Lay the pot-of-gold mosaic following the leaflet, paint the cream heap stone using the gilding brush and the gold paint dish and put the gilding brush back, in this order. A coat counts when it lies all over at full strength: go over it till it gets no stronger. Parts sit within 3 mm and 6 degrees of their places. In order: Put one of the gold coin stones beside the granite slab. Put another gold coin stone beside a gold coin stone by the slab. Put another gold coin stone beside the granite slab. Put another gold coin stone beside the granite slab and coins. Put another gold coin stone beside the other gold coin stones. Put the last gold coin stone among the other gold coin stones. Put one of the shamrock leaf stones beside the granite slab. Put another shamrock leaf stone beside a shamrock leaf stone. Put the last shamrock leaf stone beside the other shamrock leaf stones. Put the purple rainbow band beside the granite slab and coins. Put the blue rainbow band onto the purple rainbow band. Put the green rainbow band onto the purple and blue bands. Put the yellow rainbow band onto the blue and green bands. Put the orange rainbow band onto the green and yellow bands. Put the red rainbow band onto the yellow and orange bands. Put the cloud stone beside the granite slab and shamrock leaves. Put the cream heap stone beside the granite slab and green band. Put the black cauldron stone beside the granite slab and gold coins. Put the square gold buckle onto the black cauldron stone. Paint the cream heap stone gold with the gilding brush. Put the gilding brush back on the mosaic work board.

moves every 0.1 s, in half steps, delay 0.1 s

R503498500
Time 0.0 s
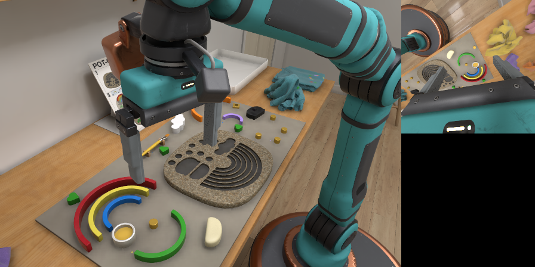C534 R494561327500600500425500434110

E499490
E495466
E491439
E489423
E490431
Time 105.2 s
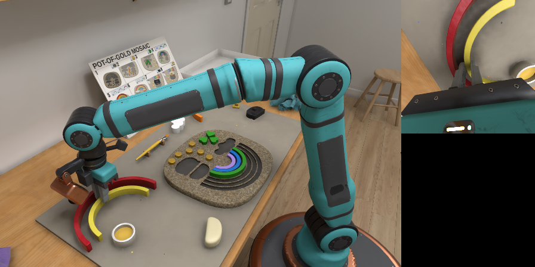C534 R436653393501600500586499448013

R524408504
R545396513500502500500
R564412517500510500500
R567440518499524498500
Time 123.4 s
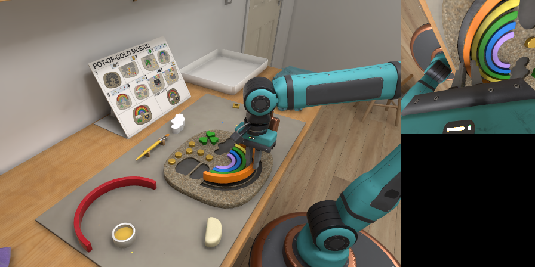C534 R543644421504600498416505555013

R500500500501500502500
R500504500502502503500
R500510500
R502512499
R502514499
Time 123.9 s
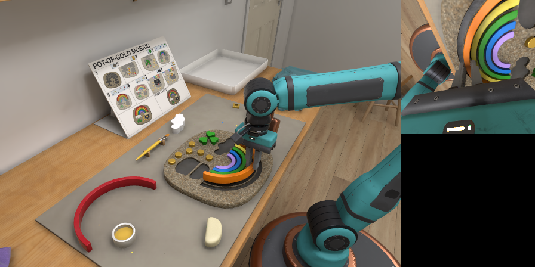C534 R543645421503600498417504555013

R502512499
R500508500
hold
hold
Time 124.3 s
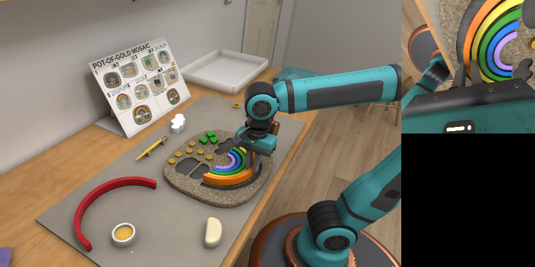C534 R543647421502600498417503555013

hold
R500500500502500499510
R500500500502500499506
hold
hold
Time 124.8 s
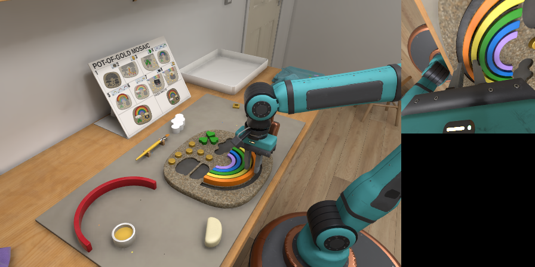C534 R543647421503600498417503555019

hold
hold
R501476497
R495454496
R460436490
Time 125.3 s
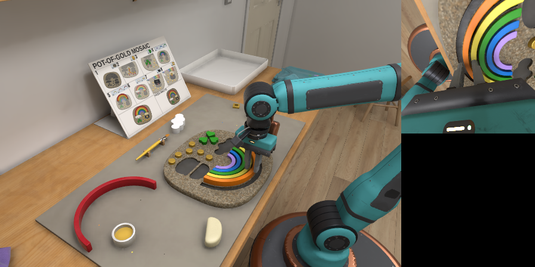C534 R543646421503600499417503555019

R419440482
R384458476500500500500
R371476472501500502503
R371490472
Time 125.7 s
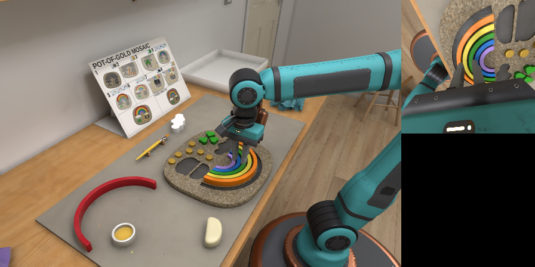C534 R530636418503600499417503555019

R373494471499498503500
R371498473499498503500
R371498472
R373500473
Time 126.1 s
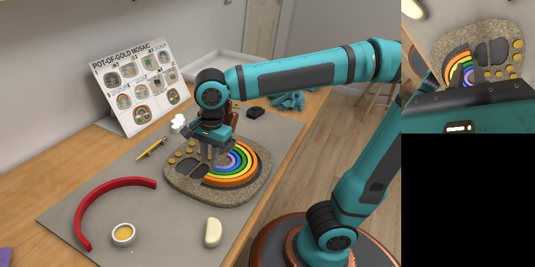C534 R507636414502600499416502554022

R373498473499498503500
R374498472
R374498472
R374498474501500502500
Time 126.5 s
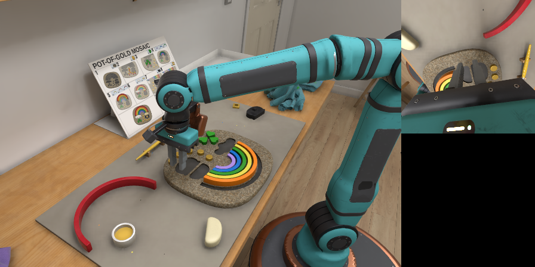C534 R485636409502600499416502554022

R374498473
R374498473502498503500
R374498474
R375498475
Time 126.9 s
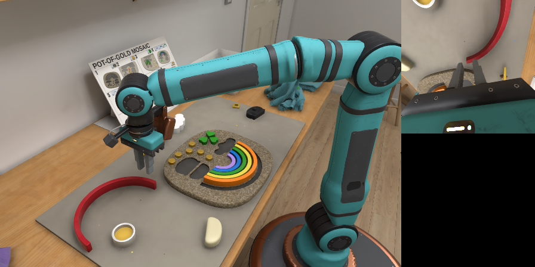C534 R462636404501600500415501553022

R374498475
R375502474499500503500
R380506474499498503500
R402514479
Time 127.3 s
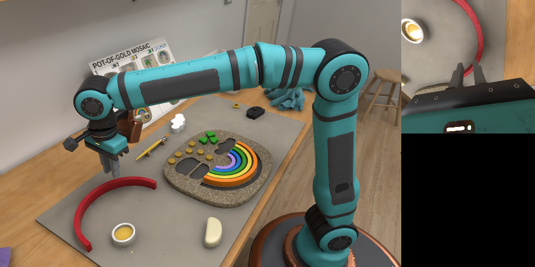C534 R440636400500600501415500553022

R429518485
R463514492
R486506497
hold
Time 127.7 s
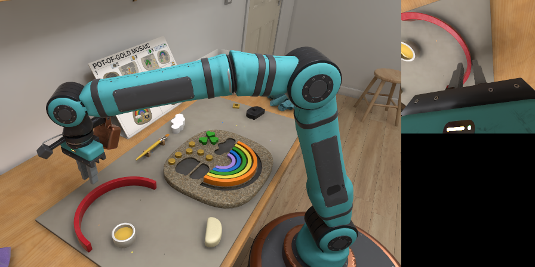C534 R428639397500600501415500552022

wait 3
R503496501
hold
hold
R504512500
R505530501
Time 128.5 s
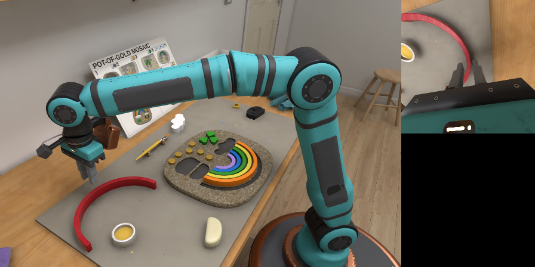C534 R428639397500600500415499552022

R505550501
R504556502
R503550501
R502540499
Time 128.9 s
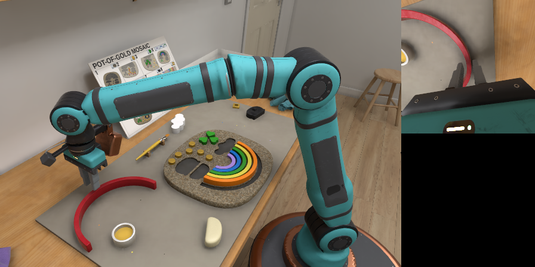C534 R428647398500600500415500552022

R502524499
hold
hold
hold
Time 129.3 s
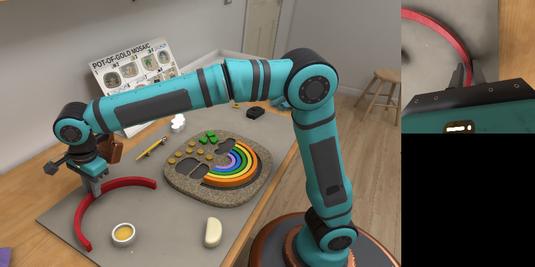C534 R428652398500600500415500552022

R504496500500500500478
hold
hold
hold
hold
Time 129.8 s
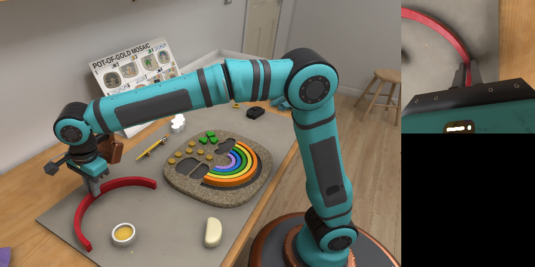C534 R428652398500600500415500552013

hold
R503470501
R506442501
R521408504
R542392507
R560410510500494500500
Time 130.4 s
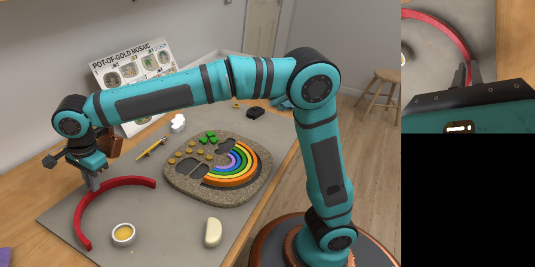C534 R429645398500600501415499552009

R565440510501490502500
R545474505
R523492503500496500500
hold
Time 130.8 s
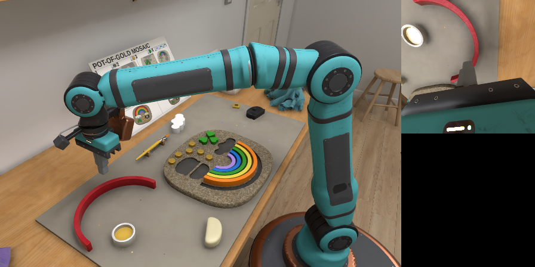C534 R439633399499600501413499549000

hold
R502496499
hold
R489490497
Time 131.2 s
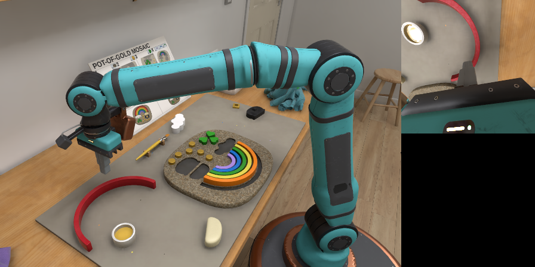C534 R439633400499600501412499548000

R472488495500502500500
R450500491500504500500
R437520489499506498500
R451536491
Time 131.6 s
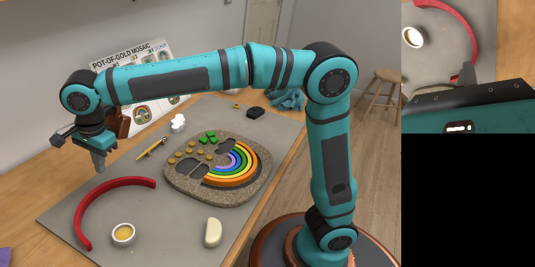C534 R435632399499600501413499549000

R472538495498504501521
R497526499
hold
hold
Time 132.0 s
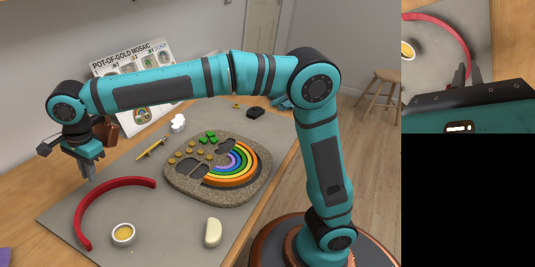C534 R428639398500600500414500551021

hold
R502496499
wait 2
R502516499
R502534499
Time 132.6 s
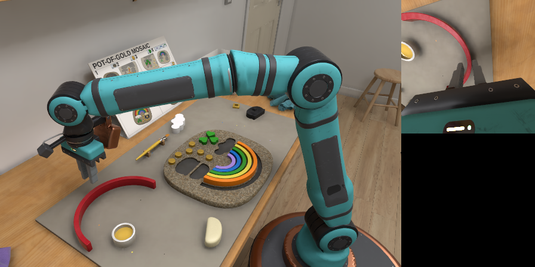C534 R428639398499600500414500551021

R500554500
R500556500
R503552501
R503542501
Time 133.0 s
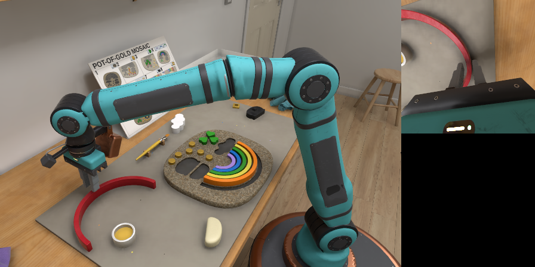C534 R428648398499600500414500551021

R503526501
hold
hold
hold
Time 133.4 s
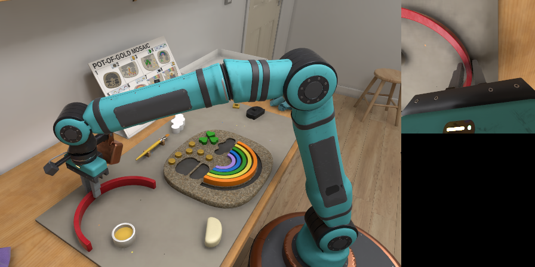C534 R428653398499600500414500551021

R503496498500500500479
hold
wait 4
R503490501
R503484501
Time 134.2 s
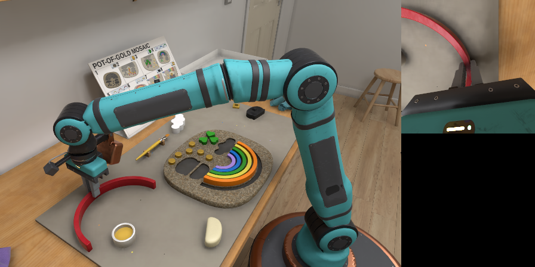C534 R428653398500600500414500551013

R503474501
R503466501
R502462499
R502460499
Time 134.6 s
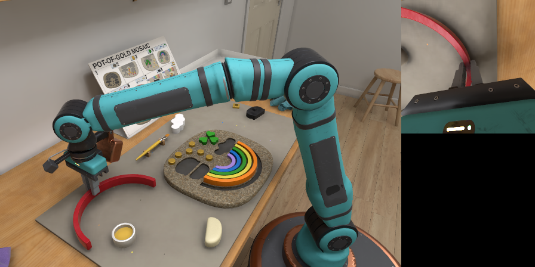C534 R428650398499600500414499551013

R502468499
hold
hold
hold
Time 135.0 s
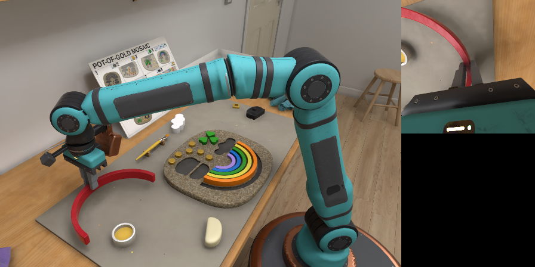C534 R428645398499600500414499551013

R503468501
R509440499
R536416506
R566416509499498498500
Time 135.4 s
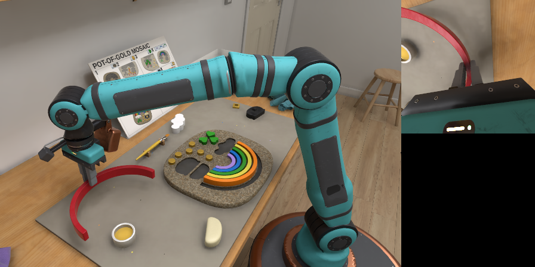C534 R428640398499600500414499551013

R575438513499488498500
R562462510499478498500
R539486508500468500500
R527492504500464500500
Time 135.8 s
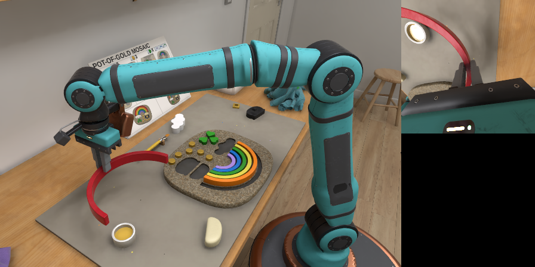C534 R439631400499600500410500544013

R526494504500462500500
R527492502500462500500
R528492503500462500500
R530492505500462500500
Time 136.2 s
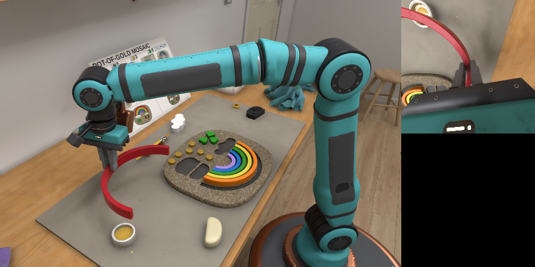C534 R443631401499600500403499522013

R534492505500462500500
R541494506500462500500
R549494508500462500500
R552494509500462500500
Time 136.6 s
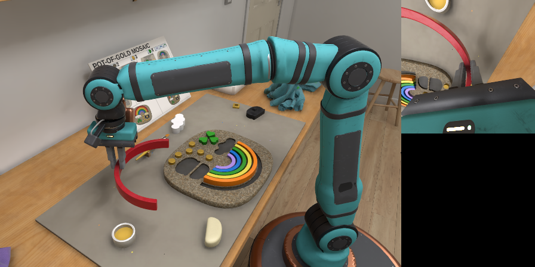C534 R449630401499600500400499499013

R554496508500462500500
R553494509500462500500
R555496509500462500500
R555494510500462500500
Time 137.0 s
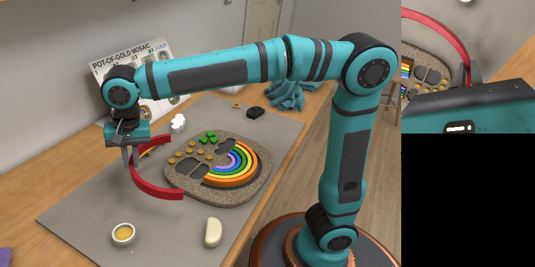C534 R457630403498600499403498476013

R556494509500462500500
R556494509500462500500
R555494508500462500500
R556496509500462500500
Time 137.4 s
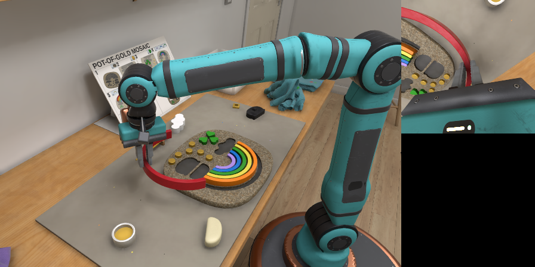C534 R467630405498600498411497454013

R554494510500462500500
R556496509500462500500
R556494508500460500500
R556496507500460500500
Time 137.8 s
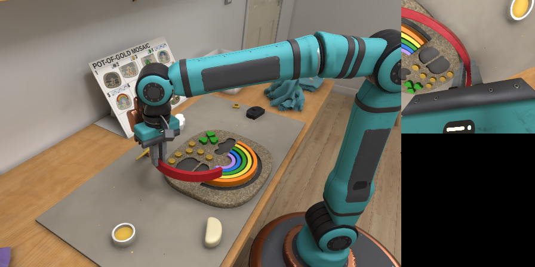C534 R476630406498600498425497434013

R556494508500460500500
R555494508500462500500
R555494509500462500500
R554496509500462500500
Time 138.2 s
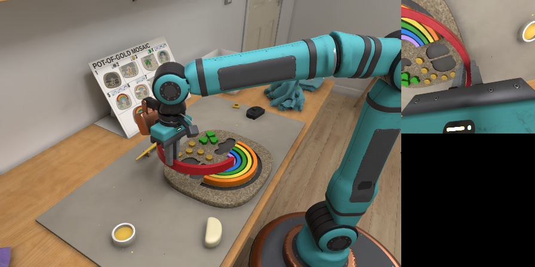C534 R485630408498600497443496418013

R554496510500462500500
R556496509500462500500
R556494510500462500500
R556494509500462500500
